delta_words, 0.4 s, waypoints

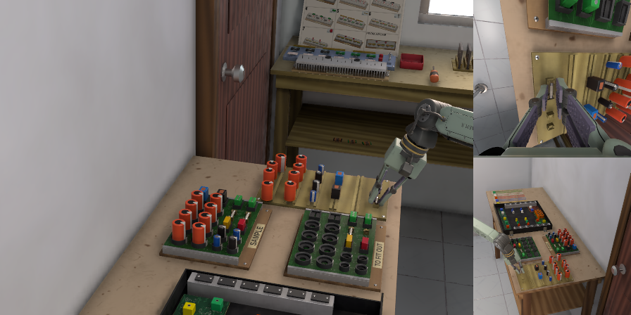R 367 786 1437, -39 91 10, -89 -41 22, 14. Base. Camera 809, 1 43 90, 100 -3 0

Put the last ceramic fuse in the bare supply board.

R right 0 close 14 B500500500
